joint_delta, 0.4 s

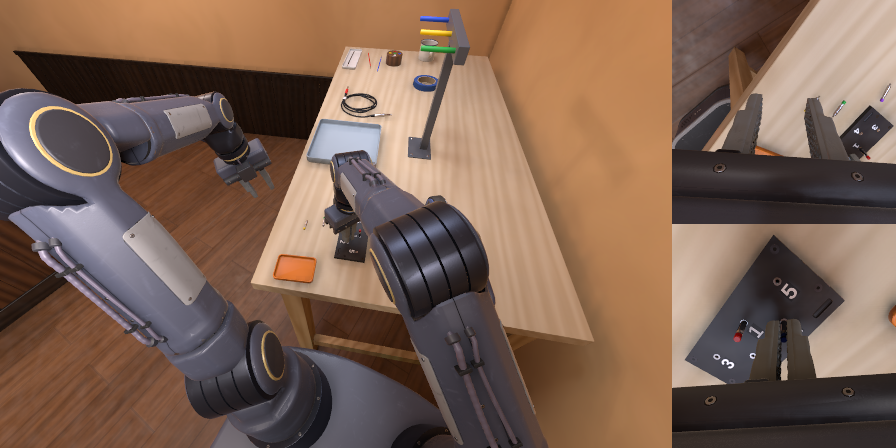R joints -62 67 -31 66 16 67 157, 438 179 38, 0 -1 -100, -86 52 0, 5. L joints 36 10 9 96 -7 59 -158, 423 413 129, 20 -15 -97, 72 -64 25, 36. Torso joints 419. Camera 41 33 626, 56 26 -79, 41 -91 0

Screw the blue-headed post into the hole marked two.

R500501500498500502500511 L488490503514427463451500
